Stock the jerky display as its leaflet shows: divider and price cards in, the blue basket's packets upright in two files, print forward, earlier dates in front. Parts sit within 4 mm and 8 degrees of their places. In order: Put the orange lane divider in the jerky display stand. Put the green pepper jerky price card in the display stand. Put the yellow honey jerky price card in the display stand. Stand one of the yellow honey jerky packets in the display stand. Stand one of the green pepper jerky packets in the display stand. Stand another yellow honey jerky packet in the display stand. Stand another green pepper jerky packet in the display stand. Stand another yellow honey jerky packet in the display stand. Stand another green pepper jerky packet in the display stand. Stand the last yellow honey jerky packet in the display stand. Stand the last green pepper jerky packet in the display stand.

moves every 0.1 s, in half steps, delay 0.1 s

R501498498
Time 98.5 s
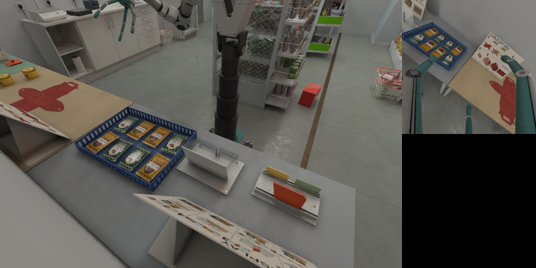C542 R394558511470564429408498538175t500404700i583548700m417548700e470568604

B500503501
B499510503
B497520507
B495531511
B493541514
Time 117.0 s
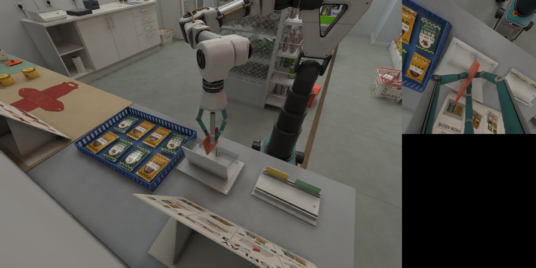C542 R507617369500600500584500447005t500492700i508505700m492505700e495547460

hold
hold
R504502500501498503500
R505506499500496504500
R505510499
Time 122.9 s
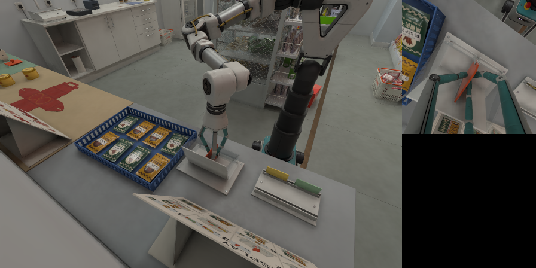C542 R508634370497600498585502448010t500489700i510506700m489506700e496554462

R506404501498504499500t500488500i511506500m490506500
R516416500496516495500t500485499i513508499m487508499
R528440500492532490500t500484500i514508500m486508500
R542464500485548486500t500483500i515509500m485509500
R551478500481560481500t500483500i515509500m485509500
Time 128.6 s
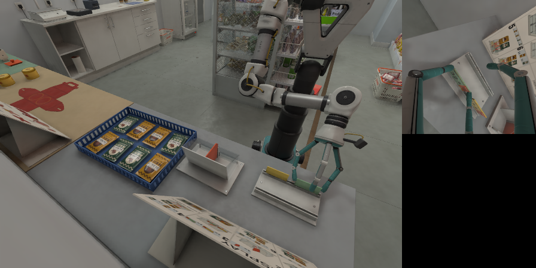C542 R587635335464573442407466515092t500450699i549529700m457525701e557604444

R484432542e475496511
R456444565496500502500e448500541
R427462580492500502500e422502572
R399480591489502503500e404500606
R385486594486502503500e394490625
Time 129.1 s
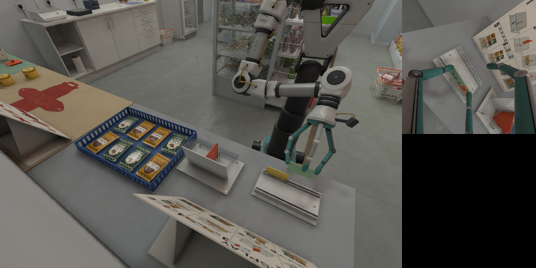C542 R578624346464571440407466516092t500450699i549529700m457525701e549604449

R380488596485502505500e390476637
R380492596484502504500e389462646
R377496592485502502500e392444649
R376498586485502502500e395426652
R372500582486502503500e399406649
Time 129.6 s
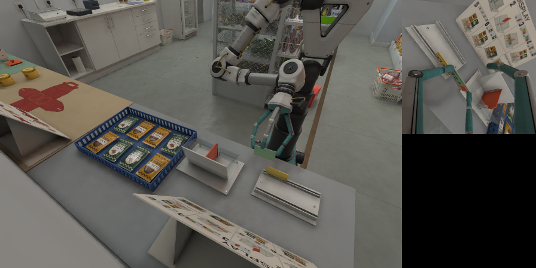C542 R551622365462564433408467521092t500450699i549529700m457525701e526598478

R369504578485502505500e405386643
R368506577486500503500e412368634
R368508572486500503500e424356622
R373508568486500503500e447368611
R384508561488500504500e471390599
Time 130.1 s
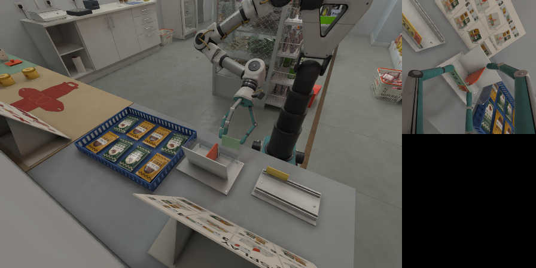C542 R522623381460556427409468525092t500450699i549529700m457525701e506575508

R409506550489500503500e488420579
R432502539e497444556
R462500521
R482498510497502501500
R496498502499502502500
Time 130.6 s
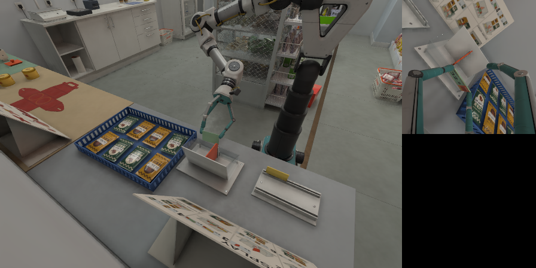C542 R505624390460551424409468527092t500450699i549529700m457525701e503558523

hold
hold
R501502494497500501500
R498508487496500502500e516526508
R497514486e523536509
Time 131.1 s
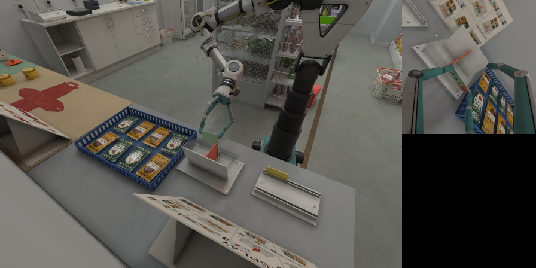C542 R504624390459550423409468528092t500450699i549529700m457525701e503558524

R499516490e524536510
R498516496e521528512
R498516499e520524514
R496514502e517518515
R498510503e517514515
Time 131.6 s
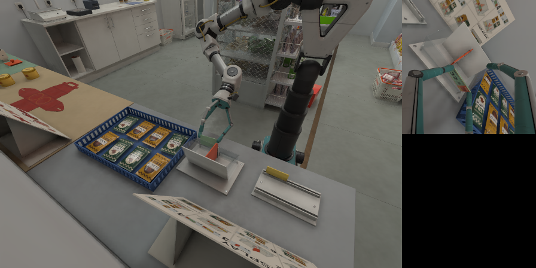C542 R503628388459549423410467528092t500450699i549529700m457525701e508566526

R500508500502500504500e518520509
R505510496507500509500e519528500
R509518489514500511500e515536483
R509520485522500511500e504530470
R508514486519500507500
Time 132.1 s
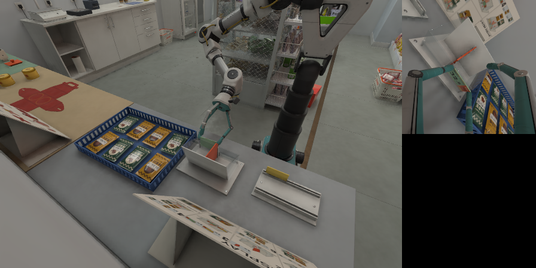C542 R503631387457550425411462526092t500450699i549529700m457525701e512572526

hold
hold
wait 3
R503498499
R504498498
hold
